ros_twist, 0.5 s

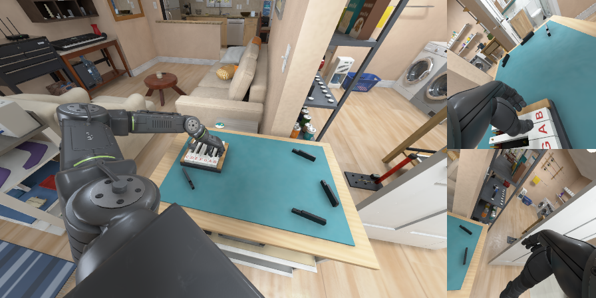R 517 -217 1413, 0 0 -100, 100 0 0, 81, tips 13 -10 103, 18 89 104, 3 90 105, -11 90 102, -24 88 86. L 434 394 909, -1 2 -100, -75 66 2, 25, tips 13 -21 105, 17 -58 106, 3 -58 106, -10 -59 102, -23 -60 92. Base. Head 42 46. Camera 112 55 1434, 52 46 -72, 67 -74 0

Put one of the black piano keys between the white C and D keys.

right_twist: {linear: {x: 0.001, y: -0.001, z: 0.000}, angular: {x: 0.00, y: 0.00, z: 0.00}}
right_gripper: {position: 0.081}
right_thumb: {thumb_x: 0.000, thumb_y: 0.000, thumb_z: 0.000}
right_index: {index_x: 0.000, index_y: 0.000, index_z: 0.000}
right_middle: {middle_x: 0.000, middle_y: 0.000, middle_z: 0.000}
right_ring: {ring_x: 0.000, ring_y: 0.000, ring_z: 0.000}
right_little: {little_x: 0.000, little_y: 0.000, little_z: 0.000}
left_twist: {linear: {x: 0.035, y: -0.281, z: -0.001}, angular: {x: 0.00, y: 0.00, z: 0.65}}
left_gripper: {position: 0.025}
left_thumb: {thumb_x: 0.000, thumb_y: 0.000, thumb_z: 0.000}
left_index: {index_x: 0.000, index_y: 0.000, index_z: 0.000}
left_middle: {middle_x: 0.000, middle_y: 0.000, middle_z: 0.000}
left_ring: {ring_x: 0.000, ring_y: 0.000, ring_z: 0.000}
left_little: {little_x: 0.000, little_y: 0.000, little_z: 0.000}
cmd_vel: {linear: {x: 0.000, y: 0.000}, angular: {z: 0.000}}
head: {pan: 0.00, tilt: 0.00}
